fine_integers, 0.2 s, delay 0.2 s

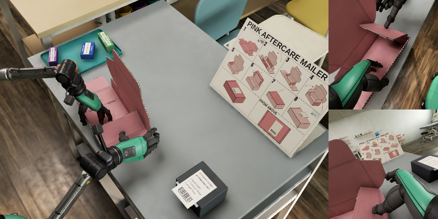R 667 -152 920, 54 65 -54, 80 -59 9, 90, tips 15 -3 124, 21 102 126, 4 103 125, -13 102 122, -28 100 104. L 567 38 861, -37 10 -92, -80 48 37, 61, tips 22 -45 123, 21 -106 124, -5 -137 115, -12 -106 122, -28 -104 102. Base. Camera 324 -758 1895, 38 50 -78, 80 -60 0
66704,-15242,92037,-21826,-11733,-12582,9017,1536,-313,12438,2120,10151,12562,446,10256,12496,-1277,10246,12187,-2772,10040,10444,56708,3803,86081,14225,-24527,-3998,6100,2186,-4537,12336,2099,-10623,12388,-493,-13650,11458,-1243,-10639,12219,-2814,-10442,10219,0,0,0

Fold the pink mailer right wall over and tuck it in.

65199,-15132,90960,-24035,-9229,-13570,6470,1482,1358,12484,2109,10375,12455,449,8270,12596,-1273,8525,12187,-2772,8345,10922,56660,3824,85050,14152,-24443,-4117,5939,2190,-4658,12300,2093,-10585,12352,-438,-13659,11477,-1248,-10621,12224,-2811,-10439,10221,2,0,-2
